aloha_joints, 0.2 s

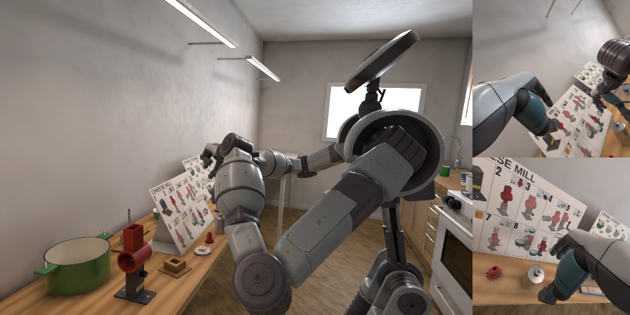R joints 59 52 -56 122 31 -92 76, 634 -227 1001, 0 1 -100, 94 -34 0, 90, tips 21 3 153, 30 113 155, 6 113 155. L joints 53 37 -36 131 38 -61 26, 626 3 1211, 44 -36 -82, -63 53 -57, 19, tips 21 -30 154, 23 -85 155, 9 -54 93. Torso joints 544. Base. Camera 217 1044 1453, 27 -95 -17, -96 -28 4
[0.928, 0.651, -0.624, 2.286, 0.665, -1.067, 0.456, 0.16, 0.021, -0.030, 0.154, 0.023, -0.085, 0.155, 0.009, -0.054, 0.093, 1.030, 0.908, -0.974, 2.129, 0.539, -1.611, 1.320, 0.75, 0.021, 0.003, 0.153, 0.030, 0.113, 0.155, 0.006, 0.113, 0.155, 0.544, 0.000, 0.000, 0.000]

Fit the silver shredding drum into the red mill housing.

[0.933, 0.655, -0.627, 2.286, 0.666, -1.064, 0.460, 0.16, 0.021, -0.031, 0.154, 0.023, -0.085, 0.155, 0.009, -0.054, 0.092, 1.035, 0.874, -1.010, 2.097, 0.507, -1.600, 1.333, 0.65, 0.021, 0.010, 0.153, 0.030, 0.108, 0.155, 0.006, 0.108, 0.155, 0.543, 0.000, 0.000, 0.000]
